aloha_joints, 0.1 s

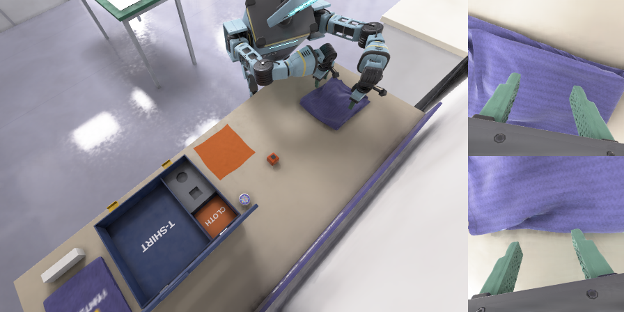R joints 131 -2 -83 87 102 -85 64, 428 134 920, -8 20 -98, 42 -88 -22, 59. L joints 136 26 -98 66 97 -101 65, 628 226 918, -6 14 -99, 43 -89 -16, 60. Torso joints 304. Base. Camera 1173 -563 1850, -44 8 -89, 31 95 -6
[2.382, 0.452, -1.704, 1.160, 1.694, -1.758, 1.142, 0.54, 2.287, -0.030, -1.456, 1.510, 1.775, -1.485, 1.112, 0.54, 0.304, 0.000, 0.000, 0.000]

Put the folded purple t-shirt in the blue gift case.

[2.374, 0.347, -1.717, 1.035, 1.728, -1.729, 1.118, 0.54, 2.301, 0.025, -1.477, 1.535, 1.775, -1.545, 1.083, 0.54, 0.304, 0.000, 0.000, 0.000]
